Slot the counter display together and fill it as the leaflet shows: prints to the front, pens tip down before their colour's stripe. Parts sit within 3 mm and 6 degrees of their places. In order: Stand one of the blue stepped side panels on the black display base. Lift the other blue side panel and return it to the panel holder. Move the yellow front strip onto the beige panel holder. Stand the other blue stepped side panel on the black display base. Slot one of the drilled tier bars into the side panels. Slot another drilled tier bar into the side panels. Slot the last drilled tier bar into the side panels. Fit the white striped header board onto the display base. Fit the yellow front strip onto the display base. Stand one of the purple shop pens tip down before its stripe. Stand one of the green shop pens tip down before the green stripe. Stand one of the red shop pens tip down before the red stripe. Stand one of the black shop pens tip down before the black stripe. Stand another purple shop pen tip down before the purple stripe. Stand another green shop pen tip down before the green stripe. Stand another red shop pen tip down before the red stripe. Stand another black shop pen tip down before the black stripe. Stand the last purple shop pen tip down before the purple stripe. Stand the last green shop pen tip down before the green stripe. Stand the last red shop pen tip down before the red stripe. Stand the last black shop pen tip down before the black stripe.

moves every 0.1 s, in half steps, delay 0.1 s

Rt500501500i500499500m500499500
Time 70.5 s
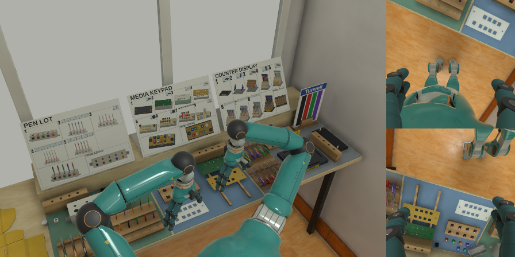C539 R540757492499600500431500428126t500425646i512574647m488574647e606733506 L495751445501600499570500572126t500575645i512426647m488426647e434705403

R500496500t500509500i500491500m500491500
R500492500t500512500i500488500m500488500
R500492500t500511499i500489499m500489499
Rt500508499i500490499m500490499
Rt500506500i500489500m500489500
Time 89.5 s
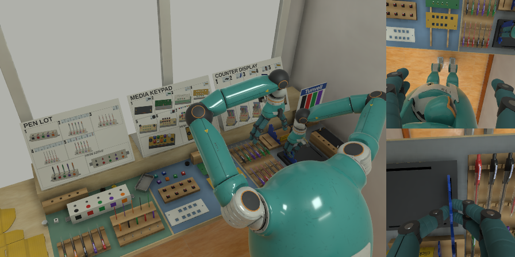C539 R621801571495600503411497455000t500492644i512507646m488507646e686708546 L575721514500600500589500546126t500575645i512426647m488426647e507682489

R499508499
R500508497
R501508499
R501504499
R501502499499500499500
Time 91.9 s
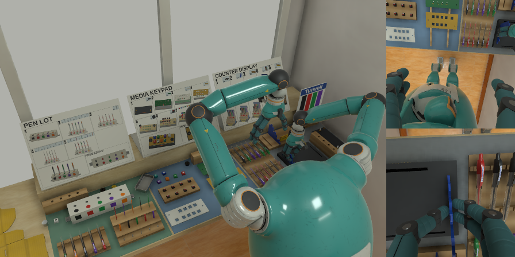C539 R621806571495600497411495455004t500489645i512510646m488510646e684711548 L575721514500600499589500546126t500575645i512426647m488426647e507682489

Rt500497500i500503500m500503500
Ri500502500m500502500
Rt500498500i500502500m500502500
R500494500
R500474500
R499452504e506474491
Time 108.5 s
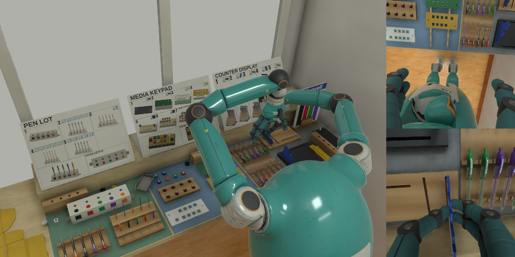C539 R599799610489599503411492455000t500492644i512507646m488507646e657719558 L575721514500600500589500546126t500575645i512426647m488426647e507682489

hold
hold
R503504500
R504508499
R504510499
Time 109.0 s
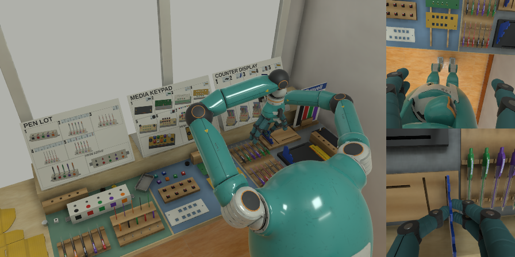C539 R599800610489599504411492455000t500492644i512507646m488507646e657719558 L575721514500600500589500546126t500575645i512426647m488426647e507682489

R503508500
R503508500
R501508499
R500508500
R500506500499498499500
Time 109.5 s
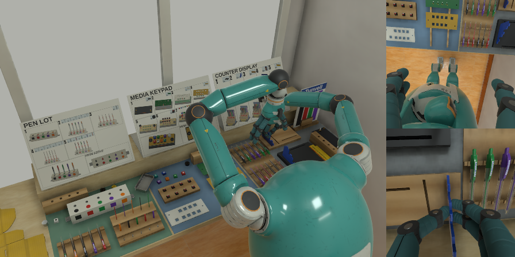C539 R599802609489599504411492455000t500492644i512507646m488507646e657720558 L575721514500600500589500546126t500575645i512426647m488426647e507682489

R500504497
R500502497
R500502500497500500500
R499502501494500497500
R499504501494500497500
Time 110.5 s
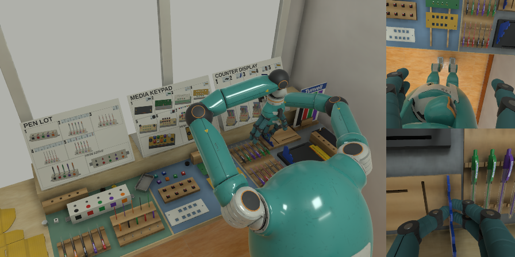C539 R599805610491600498412491454000t500492644i512507646m488507646e653723559 L575721514500600500589500546126t500575645i512426647m488426647e507682489

R500506500
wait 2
Rt500509496i500492497m500490496
Rt500499500i500499500m500499500
Rt500499500i500501500m500501500
Rt500498500i500503500m500503500
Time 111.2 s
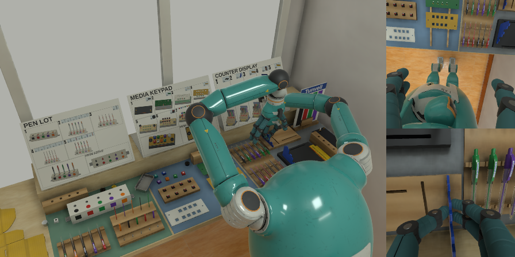C539 R599806610491600498412491454000t500490645i512508646m488507646e653723559 L575721514500600500589500546126t500575645i512426647m488426647e507682489

Rt500497500i500504500m500504500
Rt500492500i500509500m500510500
Rt500488500i500512500m500513500
Rt500490501i500510500
hold
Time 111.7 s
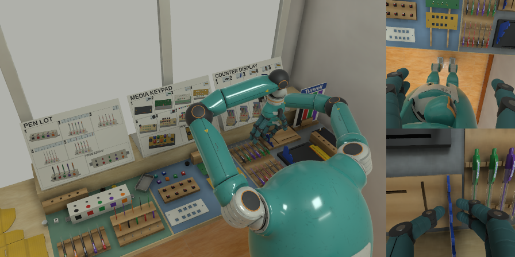C539 R599806610491600498411491454021t500480645i512518646m488519646e653723559 L575721514500600500589500546126t500575645i512426647m488426647e507682489

Ri500503500
hold
R500498500t500499500
hold
hold
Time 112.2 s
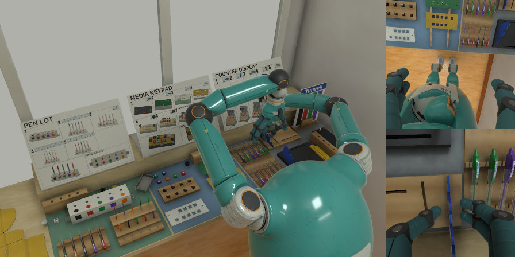C539 R599806610491600498411491454029t500476645i512523646m488523646e653723559 L575721514500600500589500546126t500575645i512426647m488426647e507682489

R500488500
R500466500
R504452499
R510450496501496499500
R524460490504482490500
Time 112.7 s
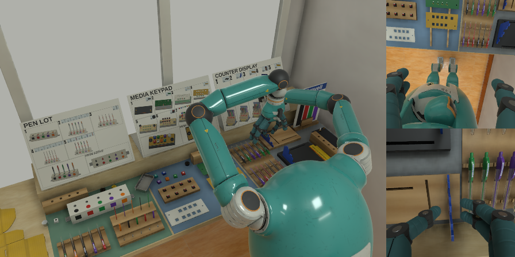C539 R600798609491600499412492454030t500476645i512523646m488523646e655720559 L575721514500600500589500546126t500575645i512426647m488426647e507682489

R545478483510462479500
R562496477511448469500
R568502474510444465500
R568504471507446465500
R569504470503446463500
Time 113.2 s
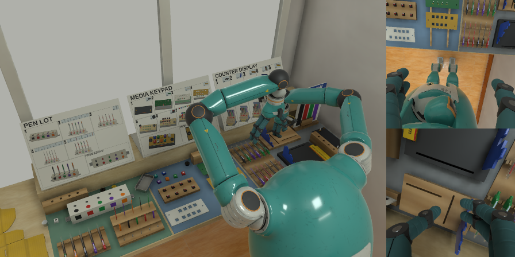C539 R615794604514599509439516422030t500476645i512523646m488523646e663712557 L575721514500600499589500546126t500575645i512426647m488426647e507682489

R569508470500446460500e520482491
R569508470498448459500e516484493
R569508470494450458500e514490494
R569510470490452456500
R569510470487454456500
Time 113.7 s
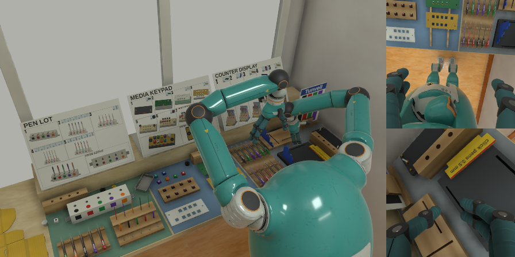C539 R635796596542588523494528404030t500476645i512523646m488523646e669708554 L575721514500600499589500546126t500575645i512426647m488426647e507682489

R569510467484456453500
R569510467483458452500
R565510469481462453500
R555508473483468460500
R542508477484476468500
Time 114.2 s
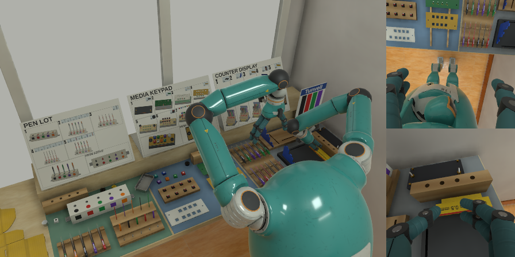C539 R655799588565568533540505409030t500476645i512523646m488523646e671709554 L575721514500600500589500546126t500575645i512426647m488426647e507682489

R528504486489486477500
R511502494496494490500
hold
hold
Rt500496501i500504501m500504501
Rt500476503i500524503m500524503
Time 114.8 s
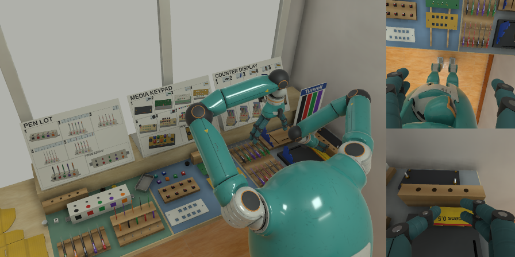C539 R660799585571561536549494413030t500476645i512523646m488523646e671711554 L575721514500600500589500546126t500575645i512426647m488426647e507682489

Rt500449497i500544500m500544500
Rt500440487i500567485m500565486
Rt500450480i500550484m500555480
Rt500470483i500533483m500535482
Rt500485489i500516489m500516489
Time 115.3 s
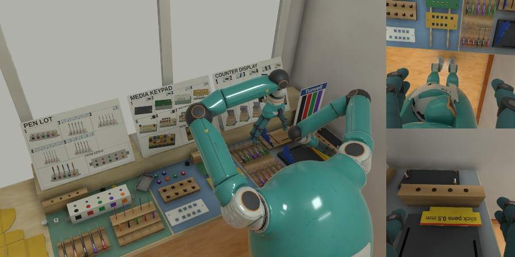C539 R660799585571561536549494413126t500414637i512586640m488586639e671711554 L575721514500600500589500546126t500575645i512426647m488426647e507682489

Rt500492493
Rt500497496
Rt500498498
R501504499t500506505i500493504m500493504e496496501
R501512499t500512510i500487508m500487508
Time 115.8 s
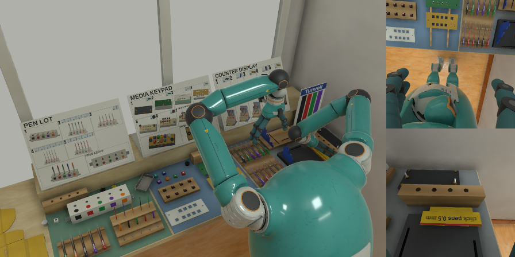C539 R660799585571561536549494413126t500399626i512602629m488602629e671711554 L575721514500600500589500546126t500575645i512426647m488426647e507682489

R500518500500500503500t500512510i500488508m500487509
R500520500501500504500t500511509i500489507m500488508
R501520499501500504500t500510508m500493505
R501522499t500506504i500493504m500493504
R500520500500500503500t500505502i500495503m500494503
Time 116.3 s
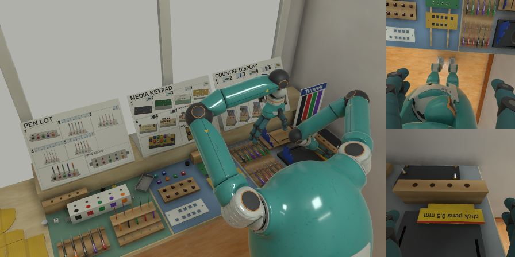C539 R660803585569562536549496413126t500413638i512587639m488587639e670712555 L575721514500600500589500546126t500575645i512426647m488426647e507682489

R500520500501500504500t500502501i500496503
R501518501t500504502i500499500m500499501
Rt500499500i500499501
Rt500502501i500497502m500499501
Rt500499500i500500501m500499501
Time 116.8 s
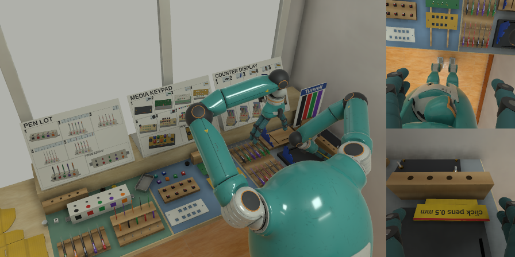C539 R660808585568564536549497413126t500420643i512581642m488581642e669715555 L575721514500600500589500546126t500575645i512426647m488426647e507682489

Ri500499501
R500502500
R500506500501500499500
R499508499503500497500
R499510499501498496500
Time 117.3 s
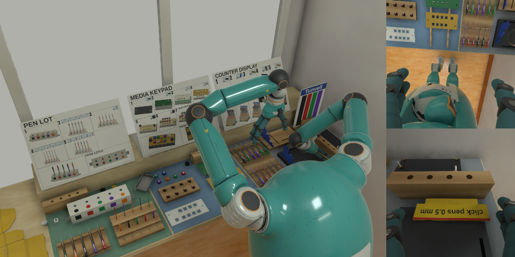C539 R660809585568563537549498413126t500419642i512580644m488580643e669715555 L575721514500600500589500546126t500575645i512426647m488426647e507682489

R500510500
R500506500501500499500
R500504500
hold
hold
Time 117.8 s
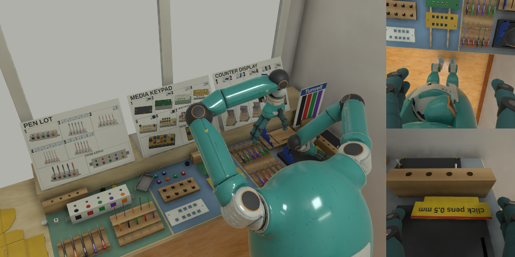C539 R660811585569562538549498413126t500419642i512580644m488580643e667718556 L575721514500600500589500546126t500575645i512426647m488426647e507682489

Rt500504502i500496502m500496502
Rt500513503i500487503m500488503
Rt500513503i500487503m500487503
Rt500502501i500498501m500498501
Rt500502502i500500502m500499502
hold
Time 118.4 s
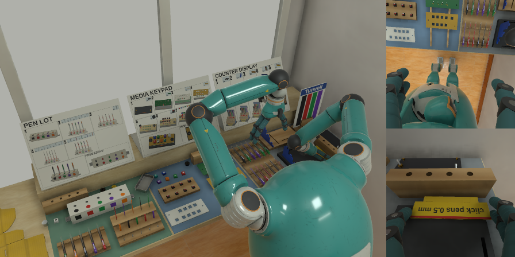C539 R660811585569562538549498413125t500428645i512569647m488571646e667718556 L575721514500600500589500546126t500575645i512426647m488426647e507682489

Rt500504502i500497501m500497502
Rt500505501i500496500m500496501
Ri500497500
Rt500504501
Rt500504501i500499500m500495501
Rt500505501
hold
R500500500i500499500m500495501
R499498499499508501500t500505501m500494501
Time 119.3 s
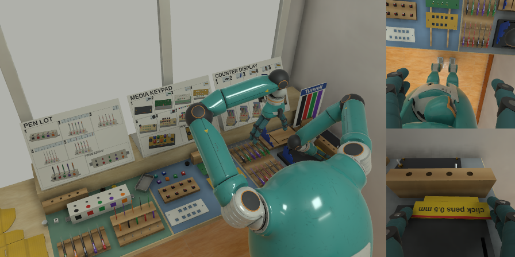C539 R660811585569562538549498413122t500429646i512566648m488571647e667718556 L575721514500600500589500546126t500575645i512426647m488426647e507682489

R497498497499518501500i500499500
R496500499499522501500
R496502499499524501500t500505501i500499500m500495501
R496502499499524501500
R499502499497524500500i500499500m500495501
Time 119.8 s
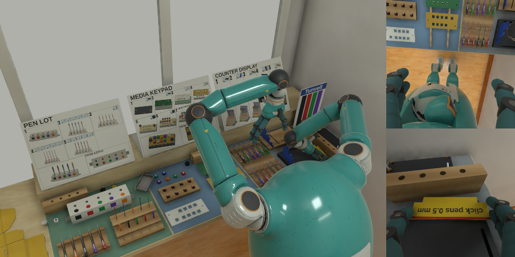C539 R659811584574563525533498406118t500432646i512564648m488569647e665719557 L575721514500600500589500546126t500575645i512426647m488426647e507682489

R499502499499524499500t500505501i500499500
R499502499499524499500t500505501m500495501
R497502497499524499500i500499500
R497502497499524499500t500505501m500495501e482506504
R499502499499524499500i500499500
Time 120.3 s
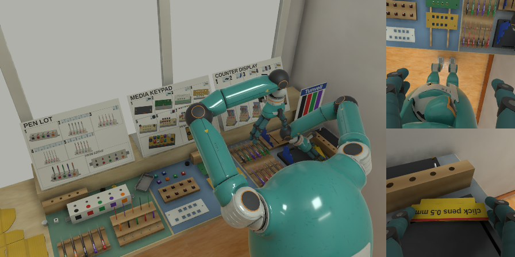C539 R658811583578563508511498401113t500434646i512562648m488566647e662721558 L575721514500600500589500546126t500575645i512426647m488426647e507682489

R499502499499524499500i500499499
R499502499499516499500t500502500i500500499m500497500
Rt500501500i500501499m500498500
Ri500502499m500499500
Rt500500499
Rt500500499i500502500
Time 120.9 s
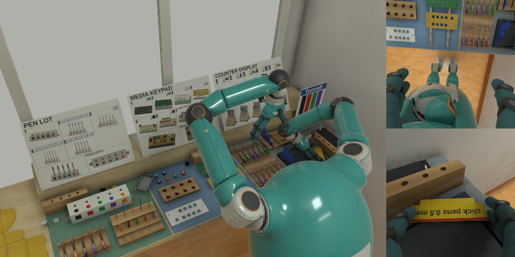C539 R657811583578562497498498400112t500435646i512562647m488565647e659723558 L575721514500600500589500546126t500575645i512426647m488426647e507682489

R501498501t500497500i500504500m500502500
R501494501t500491499i500510498m500508498
Rt500486497i500514497m500513497
R499496501497502500500t500490498i500512497m500512497
Rt500493498
R500498503497500500500
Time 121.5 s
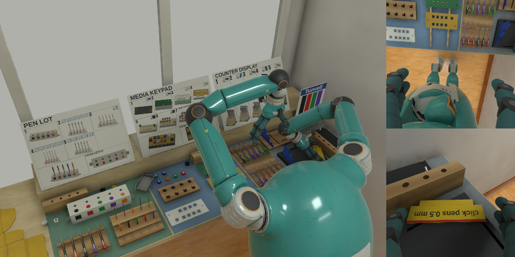C539 R657809583578562495497496400126t500421643i512578644m488578644e659722558 L575721514500600500589500546126t500575645i512426647m488426647e507682489

R501498501497500500500
R501498501497502500500
R500498503497502500500
hold
R500500500499500499500
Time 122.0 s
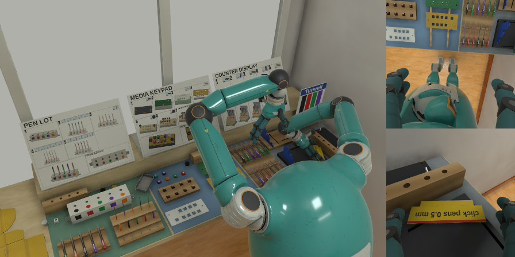C539 R658809583578562493496494400126t500418642i512579644m488580643e659722558 L575721514500600500589500546126t500575645i512426647m488426647e507682489

hold
hold
R501504501500502500500
R501508501
R500510500
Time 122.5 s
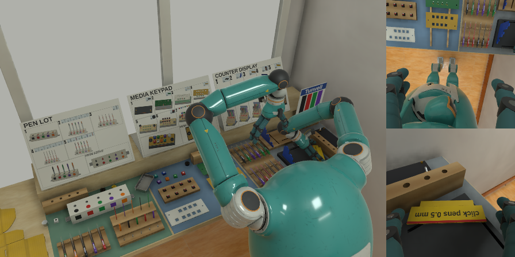C539 R658809583579561492495493400126t500418642i512579644m488580643e658723558 L575721514500600500589500546126t500575645i512426647m488426647e507682489

R500508500
R500508500
R500508500
hold
hold
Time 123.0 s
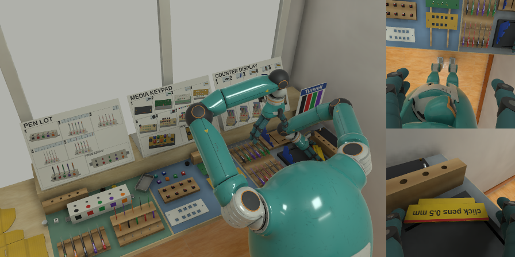C539 R658812583579561492495493400126t500418642i512579644m488580643e658724558 L575721514500600500589500546126t500575645i512426647m488426647e507682489

hold
Rt500513503i500491503m500491503
Rt500516503i500487503m500487503
Ri500489502
Rt500499500i500494500m500498501
Rt500492499i500499500m500495502
Rt500497501i500497501m500491503
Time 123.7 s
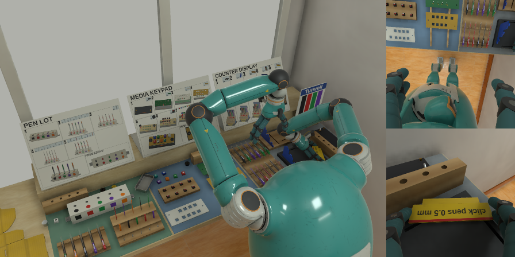C539 R658812583578561492495493400123t500429644i512566647m488573645e658725558 L575721514500600500589500546126t500575645i512426647m488426647e507682489

Rt500504502i500494502m500489503
Rt500513505i500488502m500485502
hold
Ri500493500m500485502
Rt500511504
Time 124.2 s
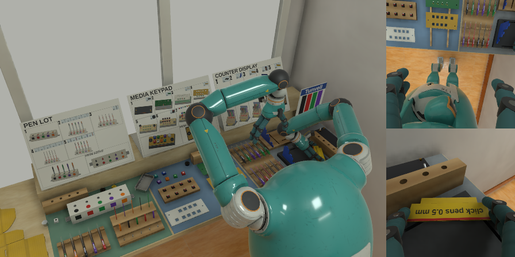C539 R658812583579561492495493400119t500427646i512556648m488569646e658724558 L575721514500600500589500546126t500575645i512426647m488426647e507682489

Rm500484503
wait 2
R500500500
R500496500
R500494500
R500490500
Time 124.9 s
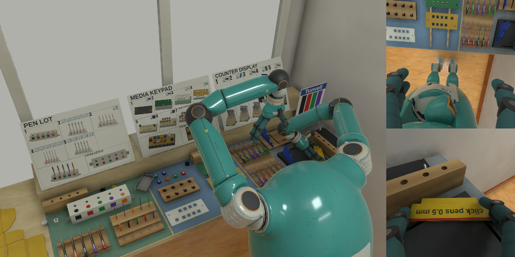C539 R658811583579561492495493400117t500427646i512553648m488568646e658724558 L575721514500600499589500546126t500575645i512426647m488426647e507682489

R500486500
R500488500
hold
Rt500510503m500484503
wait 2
R500482500
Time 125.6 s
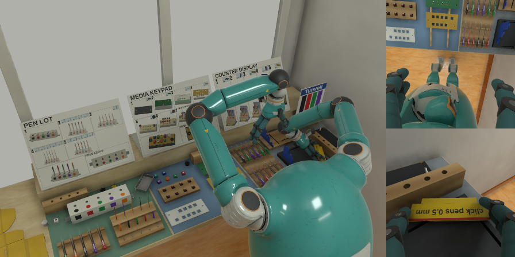C539 R658809583578561492495493400117t500427646i512553648m488568646e659723558 L575721514500600500589500546126t500575645i512426647m488426647e507682489

R499464501501502501500
R492462509510504507500
R486470517521506515500
R479478524530508521500t500509503m500483503
R475484528534510525500
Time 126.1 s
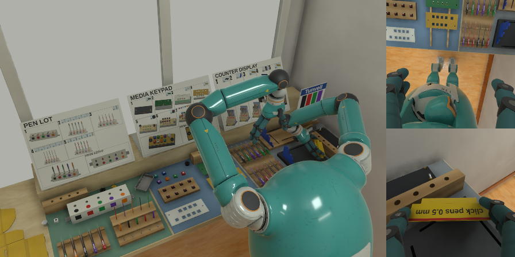C539 R656801585574567495492501400117t500427646i512553648m488568646e663717557 L575721514500600500589500546126t500575645i512426647m488426647e507682489

R473488530537512528500
R475488531537514531500
R476490530533514532500
R478492528533514532500e532482484
R478494528531516534500e530484484
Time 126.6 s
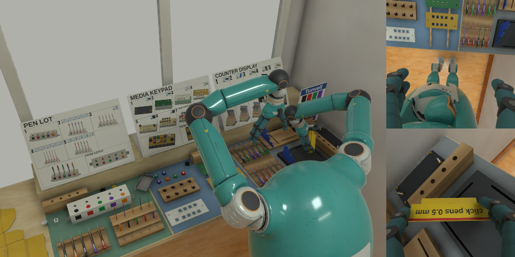C539 R648798594554583512476529408117t500426646i512553648m488567646e672711554 L575721514500600500589500546126t500575645i512426647m488426647e507682489

R478494528527518535500
R478496528526518537500
R478496528526518537500
R479496527524518538500
R478498526520518539500
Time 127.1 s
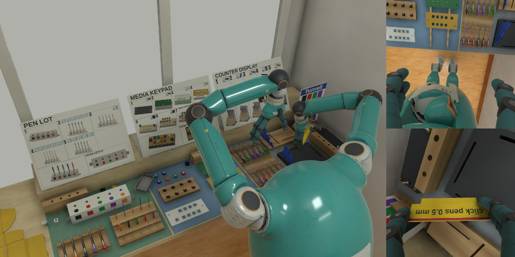C539 R642797602531591527452540422117t500426646i512553648m488567646e681708549 L575721514500600499589500546126t500575645i512426647m488426647e507682489

R479498527519518541500
R479498527517518542500
R480500526514518542500t500508503m500482503
R482504524514518542500
R483508523512516542500
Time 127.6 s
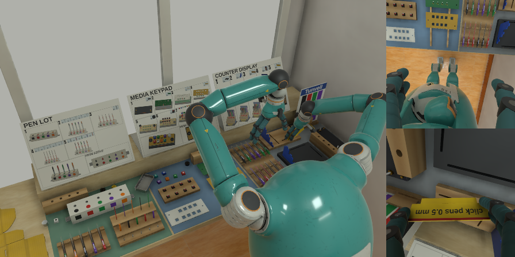C539 R635796610499591542423526442117t500426646i512553648m488567646e688709545 L575721514500600500589500546126t500575645i512426647m488426647e507682489

R485514518509514540500
R490526513504508524500t500510503m500485503
R496534507e492512509
R497524503501500501500
hold
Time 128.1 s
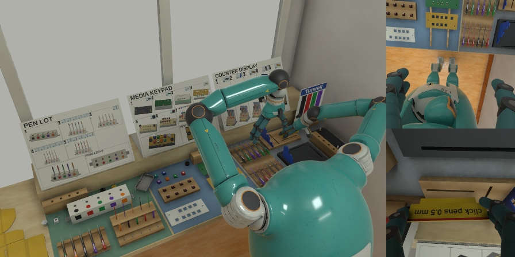C539 R631801615480585549413507451118t500425645i512553648m488566646e691713544 L575721514500600500589500546126t500575645i512426647m488426647e507682489

hold
hold
R500506503494498497500
R499510507490498496500
R499510507492500497500
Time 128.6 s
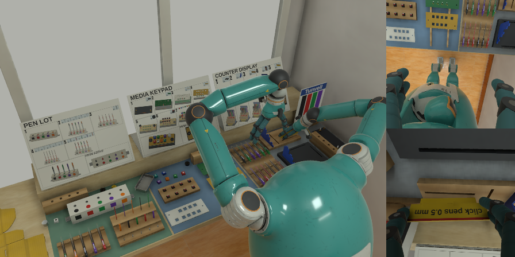C539 R631803615480585549413507451117t500425645i512553648m488566646e690713545 L575721514500600500589500546126t500575645i512426647m488426647e507682489

R500510503496500499500
hold
R500502500499500499500
R500500500
hold
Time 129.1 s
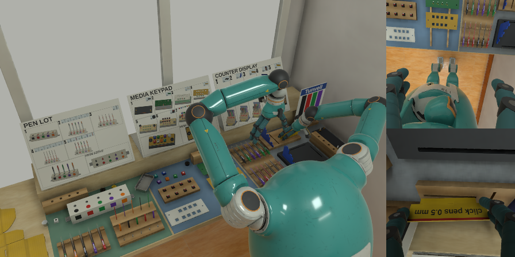C539 R630805616481588544413506450117t500425645i512553648m488566646e688714546 L575721514500600500589500546126t500575645i512426647m488426647e507682489

hold
R501500499504500501500
R501500499507498504500
R501502499507498504500
R501502499507500504500
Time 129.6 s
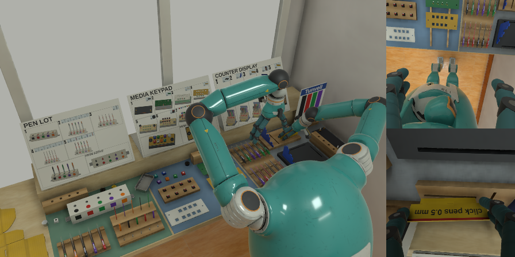C539 R631805616480587546414506450117t500425645i512553648m488566646e689714545 L575721514500600500589500546126t500575645i512426647m488426647e507682489

R501500499509500506500
R501500496509498506500
R501502496507498504500
R501502499506500503500
R500504500504500501500
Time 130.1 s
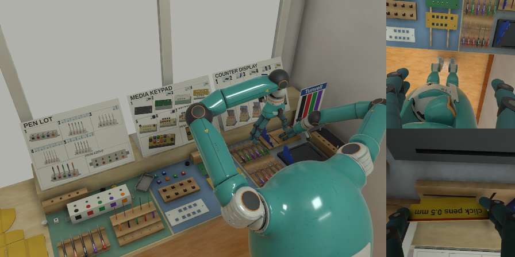C539 R631805615476582552414506450117t500425645i512553648m488566646e692715544 L575721514500600500589500546126t500575645i512426647m488426647e507682489

R500506500
R499508499
R499506499
R499504499
R496502499
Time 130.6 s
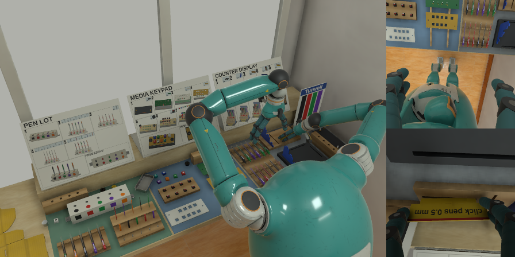C539 R631807615475581553414507450117t500425645i512553648m488566646e692716544 L575721514500600500589500546126t500575645i512426647m488426647e507682489

R496502499499500501500
R499502499499500504500
R500502500497500506500
R500504500496500507500
R501504501496500507500
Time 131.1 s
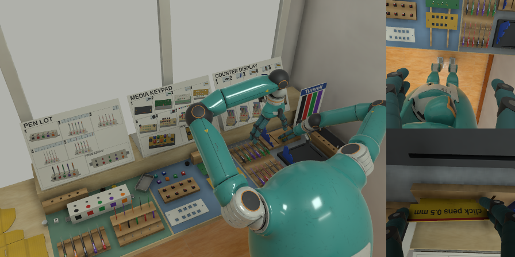C539 R630807615473581552413504450118t500424645i512553648m488566646e692717544 L575721514500600500589500546126t500575645i512426647m488426647e507682489

R503506500497500506500
R501506501
R501508501
R503506500500498500500
hold
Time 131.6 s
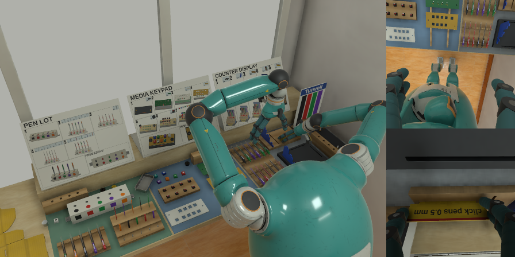C539 R630809615470581551413499450118t500424645i512553648m488566646e692717544 L575721514500600500589500546126t500575645i512426647m488426647e507682489

R500500500
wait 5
Rt500505502m500493501
Rt500499500m500500501
Rt500498500i500502500m500501500
Rt500498500i500503500m500502500
